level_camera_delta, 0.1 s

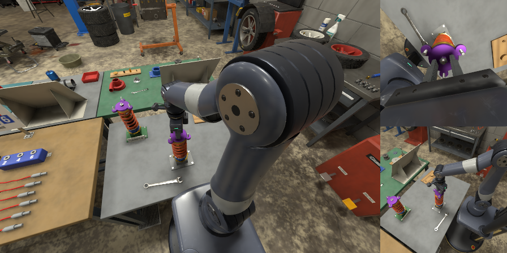R -53 513 371, 0 100 1, -3 -1 100, 32. Base. Head -16 52. Camera 801, 0 78 62, 100 0 0

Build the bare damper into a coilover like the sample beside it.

R500497500500500500500 B500500500
